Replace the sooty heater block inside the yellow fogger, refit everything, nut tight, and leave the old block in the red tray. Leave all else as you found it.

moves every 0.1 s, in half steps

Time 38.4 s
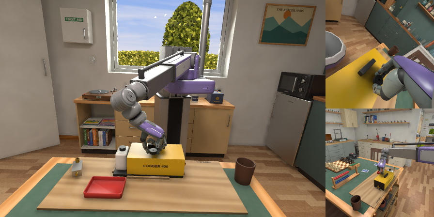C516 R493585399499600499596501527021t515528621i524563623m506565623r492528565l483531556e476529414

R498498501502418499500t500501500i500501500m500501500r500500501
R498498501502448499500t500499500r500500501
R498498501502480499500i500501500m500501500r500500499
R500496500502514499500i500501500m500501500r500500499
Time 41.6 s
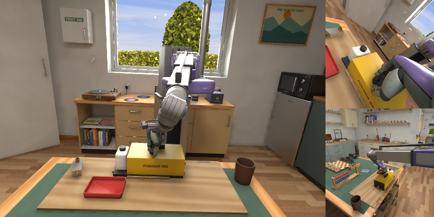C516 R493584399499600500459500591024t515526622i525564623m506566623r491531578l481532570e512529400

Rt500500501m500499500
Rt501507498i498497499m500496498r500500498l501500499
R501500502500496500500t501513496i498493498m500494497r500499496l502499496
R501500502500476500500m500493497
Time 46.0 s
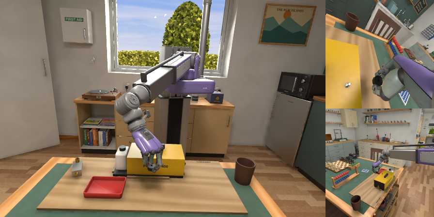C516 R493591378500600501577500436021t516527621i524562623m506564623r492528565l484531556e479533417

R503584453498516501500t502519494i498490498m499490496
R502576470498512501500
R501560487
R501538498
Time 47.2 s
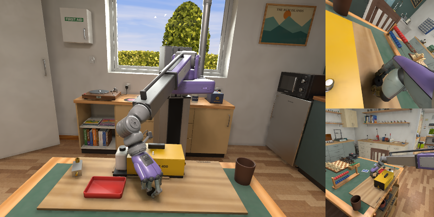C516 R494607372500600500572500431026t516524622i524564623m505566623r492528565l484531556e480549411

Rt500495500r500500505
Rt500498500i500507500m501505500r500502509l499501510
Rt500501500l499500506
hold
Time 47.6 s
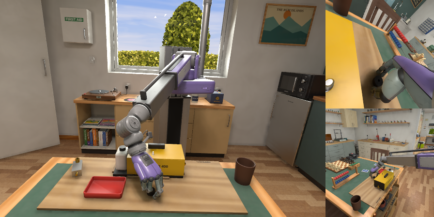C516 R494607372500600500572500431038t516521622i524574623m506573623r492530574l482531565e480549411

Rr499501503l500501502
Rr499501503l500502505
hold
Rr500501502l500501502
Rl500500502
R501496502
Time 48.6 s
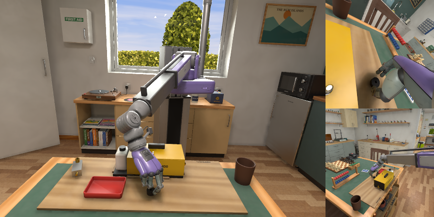C516 R494601373500600500572500430033t515523622i524570623m506571623r491532579l482532570e480544412

R502414535500520500500t500502500i500497500m500499500
R503414555500530500500t501508498i499495499m500496499r500499497l501500499
R503428568500536500500t500501500i500500499m500499500r500500499l500500501
R503442570500538500500i500501500
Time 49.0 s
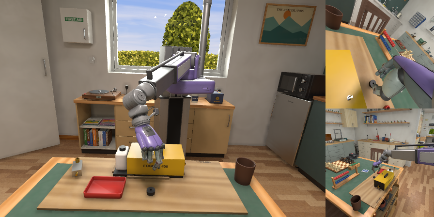C516 R494585382500600500557500418023t515529621i523566623m506567622r491531578l482532569e484529426

R503456568500540500500m500501500
R503464570500540500500m500501500
R504474572500540500500
R503480570500538500500
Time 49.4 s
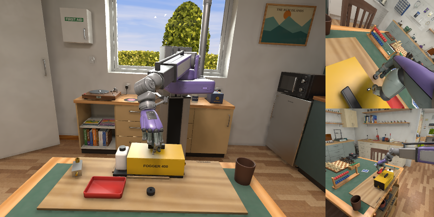C516 R495578395500600500535500406027t515526622i524569623m506568623r491532578l482532570e492522445

R503488570500538500500
R503498568500538500500
R503510553501530502500
R501518533502518501500
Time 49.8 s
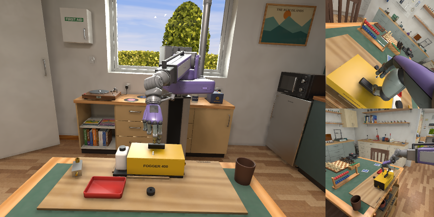C516 R495576409500600499508499400027t515526622i524569623m506568623r491532578l482532570e499521460

R500514515502508499500
hold
R501500502
hold
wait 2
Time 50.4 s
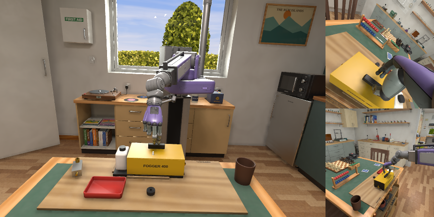C516 R495578412500600500503500400027t515526622i524569623m506568623r491532578l482532570e500523462

R501514502
R501528502t500502500i500496500m500499500
R501532502500502500500t500505500i500493499m500496500
R500526500499502502500i500493499
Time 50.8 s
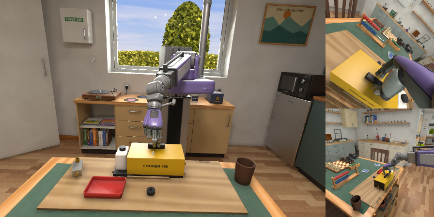C516 R495583412500600500502500400023t515528622i524565623m506567623r491532578l482532570e500526462

R501516502t500504500i500494499m500496500
Rt500504500i500497500m500496500
Rt500504500i500503500m500496500
Rt500504500m500496500
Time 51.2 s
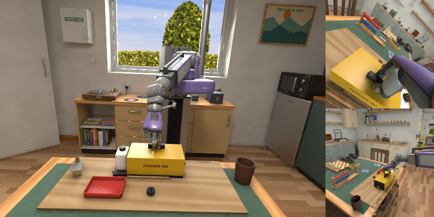C516 R496585412499600500502500400015t515533622i524562623m506562623r491532578l482532570e500528462

R500500500t500500499i500501500m499500500
Rt501507498i499495499m500497499r500499498l501500499
Rt502514495i499490498m500493497r500499496l501499497
Rt502519492i498489497m500490495l502499496
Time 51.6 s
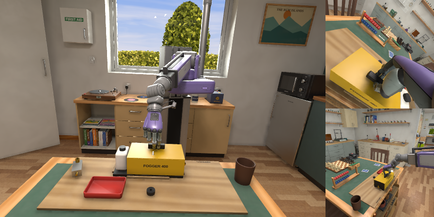C516 R495585412499600500502500400012t515534622i524561623m506561623r491531577l482532569e500528462

R500494500m499491496r500499496l502499496
R500490500t502519492i498490497m499491496r500499496l502500496
R501486502t502518493r500499496l501500496
R501484502m500490496r500499496l501499496
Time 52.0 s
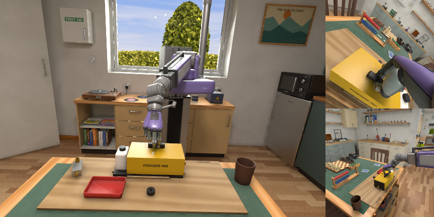C516 R496584412499600500502500400011t515535621i523561622m506561622r492530573l483531564e500527462

Rr500499496l501499496
R500492500r500499496
Rm499490496r500499496l500500498
Rr500499496l500501498
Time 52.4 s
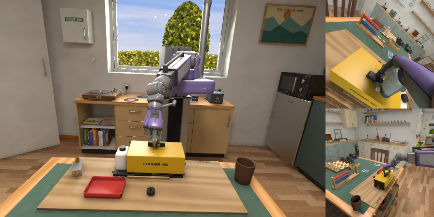C516 R496583412499600500502500400011t515535621i523561622m507561623r492529569l484530560e500526462

R499494502
R499478502r500500496l500501499
R501458502
R501438502
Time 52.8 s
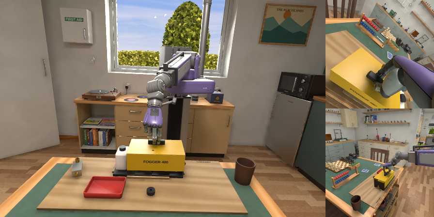C516 R495580412499600500502500400011t515535621i523561622m507561623r492528566l483531557e500523463

R501424502
R502422501
R509426495
R531444477
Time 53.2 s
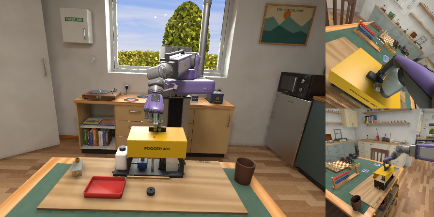C516 R496566412499600500502500400011t515535621i523561622m507561623r492528565l483531557e501511463

R556464457
R579482440
R587490434
R590498431
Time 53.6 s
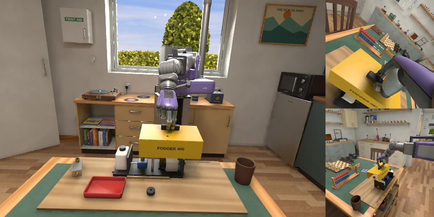C516 R510559400499600500502500400011t515535621i523561622m507561623r492528565l483531557e512507453

R593504432498500499500
R591512432
R588522436
R582540437496500501500
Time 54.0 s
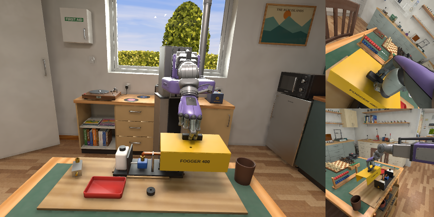C516 R529563386499600500502500400011t515535621i523561622m507561623r492528565l483531557e527510439

R570556447
R546576466
R520588484
R505586496
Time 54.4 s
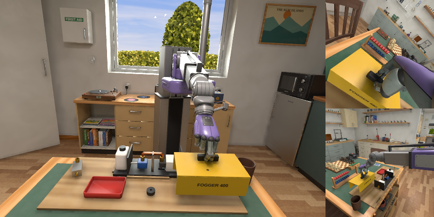C516 R540575378498600499502499400011t515535621i523561622m507561623r492528565l483531557e537523431

R499568502
R499546502
R499526502t501513495i500493498m499492496r500500498l501500500
R499510502t500505499i500498500m500497499r500500499l501500500
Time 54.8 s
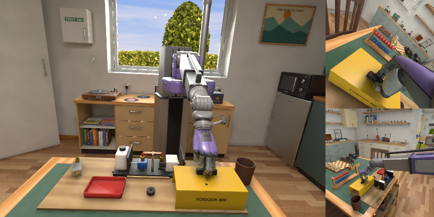C516 R540589378499600498502498400011t515535621i523560622m506561623r492528565l483531557e537533430

Rt500501500i500501500m500501500r500500501l500500501
Rt500499500i499501500m500501500r500500501l500500501
Ri499501500m500501500
Rt500499500i500501500m500501500r500500499
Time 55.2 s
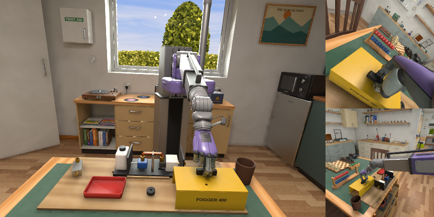C516 R540589378499600498502498400014t515533622i523562623m507563623r492528566l483531557e537533431

Rt500497500i500504500m500503500r500500499
Rt500493500i500506500m500506500r500500503l500500502
Rt500492500i500506500r499501505l500499505
Rt501493500i501503500l500501508
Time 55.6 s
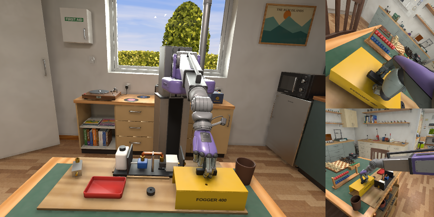C516 R540590378499600498502498400027t515527622i523569623m507568623r492529569l483530560e537533431

Rt501495500r500501503l500501505
Rr500501503l500501504
Rt500500501r500501503
Rt500502500l500501502
Rt500503500r500501503l500501502
Rr500501503l500501502
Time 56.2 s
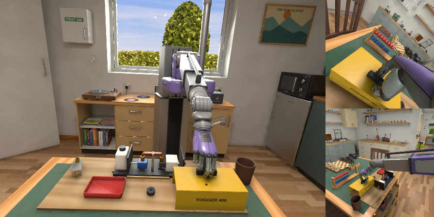C516 R540590378499600498502498400028t515526622i524569623m507569623r492531576l482532566e537533431

Rl500501502
Rt499501500r499500502l500501504
R498494501l500500504
R498484501r500500501
R497472503t500502500i500498500m500497500
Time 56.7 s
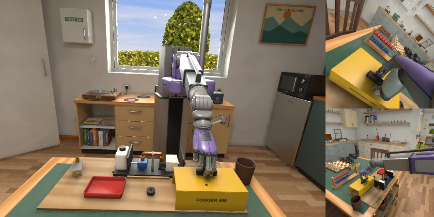C516 R540588378499600498502498400027t515527622i524569623m507569623r491531579l482532570e536532431

R488462510498500499500t501503500m500498500r500500499
R472458518496500499500t500499500i500499500m500499500
R445464534492500500500t500501500i500499500m500499500
R424476549489500499500t501508498i499495499m499495498r500500497l501500498
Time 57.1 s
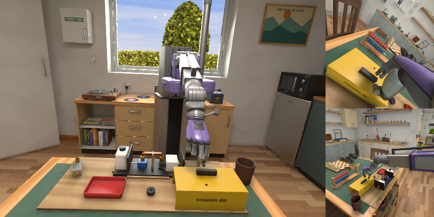C516 R532580382499600494502494400024t515528622i524567623m507567623r491531578l482532571e532527436

R410484557487500499500t500501500i500499500m500499500r500500499l500501500
R408490557487500499500m500501500
R406494558487498499500m500502501
R406498558487498499500
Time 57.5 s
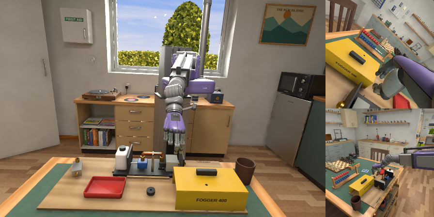C516 R513579394500599485503485401022t515529622i524566623m506566623r491531578l481533570e516527451

R406504558487500499500l501500501
R408510557487500499500
R417518553487500499500
R432524544490500501500
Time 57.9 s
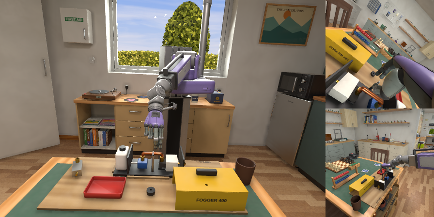C516 R495581405501597476502476403022t515529622i524566623m506566623r491531578l482532570e501531464

R454526530
R475524515498500501500
R491514505
hold
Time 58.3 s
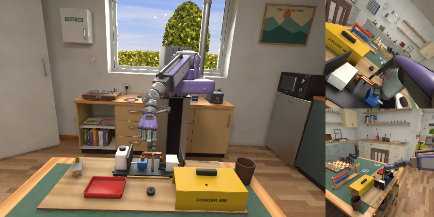C516 R491585408501597474503474403022t515529622i524566623m506566623r491531578l482532570e496535469

hold
hold
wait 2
R502512501
R502526501
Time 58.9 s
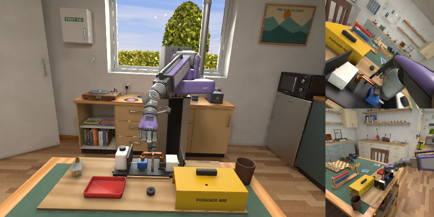C516 R491587408501597474502474403022t515529622i524566623m506566623r491531578l482532570e496536469

R502530499
R502526499
R502516499
R500506500
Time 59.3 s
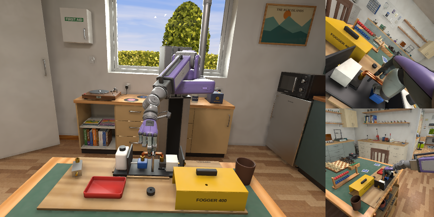C516 R491592407501597474502474403022t515529622i524566623m506566623r491531578l482532570e496541468

hold
Rt500501500i500499500m500498500
Rt500505500i500495500m500495500
Rm500495500
Ri500495499m500495500
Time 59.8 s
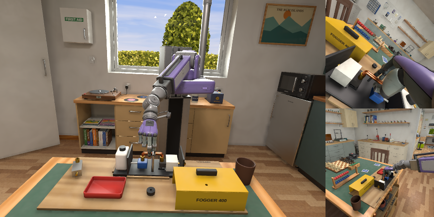C516 R491592407501597474502474403015t515532622i524562623m506562623r491531578l482532570e496541468

Rt500504500i500496499m500495500
Rt500504500i500497499m500495500
Ri500499500m500495500
Rt500501499i500504501m500498499
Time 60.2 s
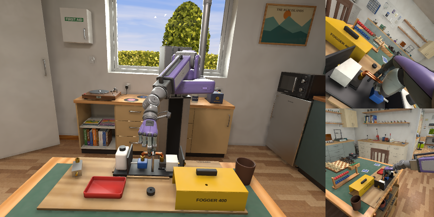C516 R491592407501597474502474403010t515534622i524560622m506558624r491531578l482532570e496541468

R501500502t501506498i499502501m500496498r500499498l501500499
Rt501509497i499499500m500495497r500499496l501499496
Rl502499496
Rt501509497i500496499m499493497r500499496l502499496
R500498500m499492497r500499496l502500496
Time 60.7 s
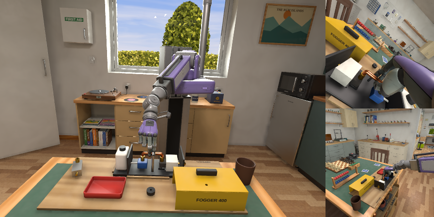C516 R491592408501597474503474403008t515536622i523560622m506559623r491530575l483531566e496541468

R496494501500500492500r500499496l501499496
R492490500501500481500r500499496l501499496
R490488501502502477500i499498500r500499496l500499496
R492490500500502477500
